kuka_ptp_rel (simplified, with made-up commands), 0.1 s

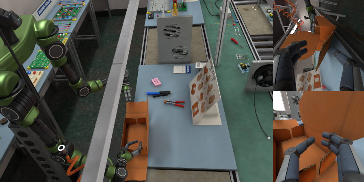R joints 7 8 58 82 -96 -31, 543 -48 89, 61 79 0, 78 -61 13, 16, tips 0 -18 145, 12 17 146, -12 14 145. L joints 41 5 81 36 -103 -112, 446 289 101, 26 -95 -17, -6 16 -98, 60, tips 0 39 145, 12 -38 147, -12 -38 146. Torso joints 713. Base. Camera 751 -872 1342, -15 71 -69, 99 10 -11

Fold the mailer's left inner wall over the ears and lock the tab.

R: GRIP(18.0)
L: PTP_REL {A1 0.05, A2 0.03, A3 -0.19, A4 0.19, A5 -0.04, A6 0.03}
